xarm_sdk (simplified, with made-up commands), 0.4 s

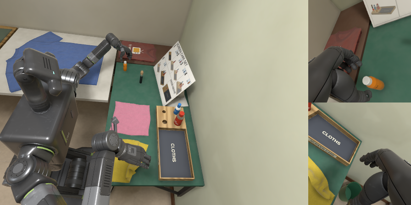R 382 -133 255, 0 0 -100, 100 0 0, 96, tips 15 -12 123, 21 106 124, 4 106 125, -13 107 122, -28 104 102. L 291 717 116, 0 0 -100, -80 -60 0, 57, tips 15 -11 125, 21 -83 125, 4 -83 125, -12 -83 122, -28 -84 109. Base. Camera 348 -402 1002, 14 61 -78, 99 -3 15
right.set_servo_cartesian([382.2, -133.2, 255.3, 179.9, 0.0, 90.0])
right.set_gripper_position(850)
right.move_thumb(14.9, -12.0, 123.1)
right.move_index(21.1, 105.6, 124.2)
right.move_middle(3.9, 106.3, 125.3)
right.move_ring(-12.5, 106.7, 121.6)
right.move_little(-28.2, 104.4, 102.2)
left.set_servo_cartesian([290.6, 717.3, 115.7, -179.9, -0.1, -52.9])
left.set_gripper_position(502)
left.move_thumb(15.4, -11.0, 124.5)
left.move_index(20.7, -82.6, 125.1)
left.move_middle(4.1, -82.7, 125.0)
left.move_ring(-12.3, -82.7, 121.9)
left.move_little(-27.6, -84.2, 109.0)
base.move(0.0, 0.0, 0.0)

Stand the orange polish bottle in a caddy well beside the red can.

right.set_servo_cartesian([382.3, -133.1, 255.2, 179.9, 0.0, 90.0])
left.set_servo_cartesian([290.3, 717.1, 68.4, -180.0, -0.2, -52.9])
left.set_gripper_position(364)
left.move_thumb(15.5, -19.1, 124.6)
left.move_index(20.7, -73.9, 125.1)
left.move_middle(4.1, -74.0, 125.1)
left.move_ring(-12.2, -73.9, 121.9)
left.move_little(-27.6, -73.8, 109.0)
